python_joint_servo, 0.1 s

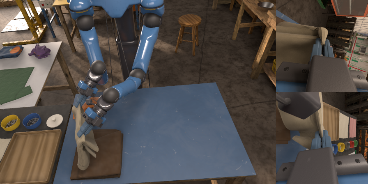R joints -24 32 113 -47 -109 -38, 614 -151 1135, 59 -50 -63, 25 -63 73, 7. L joints -17 48 73 24 -64 53, 787 -82 1133, 66 -58 -48, 20 -48 86, 9. Torso joints 661. Base. Camera 1267 293 1911, -69 -13 -71, -10 99 -8
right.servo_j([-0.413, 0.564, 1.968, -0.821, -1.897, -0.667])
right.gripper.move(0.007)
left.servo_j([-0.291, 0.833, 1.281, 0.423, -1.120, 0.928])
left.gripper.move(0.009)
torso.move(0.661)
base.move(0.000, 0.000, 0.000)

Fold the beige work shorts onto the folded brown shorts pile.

right.servo_j([-0.391, 0.566, 1.951, -0.835, -1.886, -0.643])
right.gripper.move(0.006)
left.servo_j([-0.312, 0.873, 1.187, 0.453, -1.057, 0.883])
left.gripper.move(0.005)
